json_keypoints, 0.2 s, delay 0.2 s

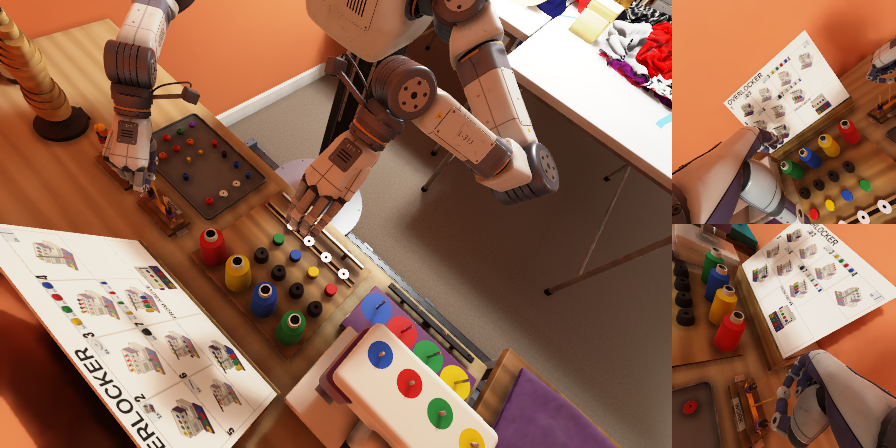R 634 -34 900, 0 0 -100, 77 64 0, 6, tips 18 32 106, 18 61 108, 6 43 67, -10 42 60, -22 41 55. L 500 290 1074, 0 0 -100, -100 0 0, 96, tips 15 12 123, 21 -106 124, 4 -106 125, -13 -107 122, -28 -104 102. Base. Camera 790 448 1550, -50 -19 -85, -65 73 22
{"right": {"points": [633.3, -35.0, 1020.4, 623.7, -42.7, 900.4, 643.5, -26.3, 900.5], "thumb": [17.9, 31.6, 106.3], "index": [18.2, 61.3, 107.9], "middle": [6.2, 43.5, 67.3], "ring": [-9.8, 41.7, 59.7], "little": [-21.6, 40.5, 54.6]}, "left": {"points": [500.5, 290.5, 1193.6, 442.4, 290.4, 1073.6, 558.4, 290.5, 1073.5], "thumb": [15.0, 12.0, 123.1], "index": [21.1, -105.7, 124.2], "middle": [4.0, -106.2, 125.3], "ring": [-12.6, -106.9, 121.5], "little": [-28.2, -104.4, 102.2]}, "base": [0.0, 0.0, 0.000]}

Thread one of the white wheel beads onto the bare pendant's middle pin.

{"right": {"points": [633.2, -35.0, 1015.2, 624.7, -41.8, 895.2, 642.3, -27.2, 895.3], "thumb": [17.4, 32.5, 105.5], "index": [18.9, 57.5, 106.0], "middle": [6.2, 43.5, 67.2], "ring": [-9.9, 41.0, 60.2], "little": [-21.0, 40.2, 54.9]}, "left": {"points": [500.5, 290.4, 1193.6, 442.4, 290.3, 1073.6, 558.4, 290.4, 1073.5]}}
